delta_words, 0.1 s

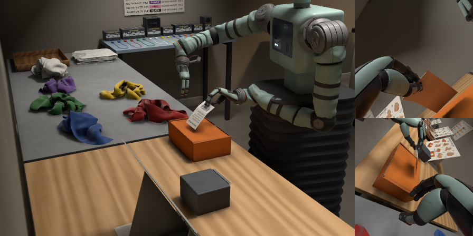R 20 524 1629, -8 100 -3, 5 -3 -100, 36, tips 13 15 105, 18 63 105, 4 63 105. L 112 519 1450, -77 53 -36, 48 85 22, 0, tips 13 -37 104, 18 -45 105, 3 -45 104. Base. Camera 686, -1 37 93, 100 2 0

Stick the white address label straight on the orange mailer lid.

R near 1 tipaway 0 close 1t500501499i500500500m500500500 L near 1 tipaway 0t501487495i499510496m500505498 B500500500
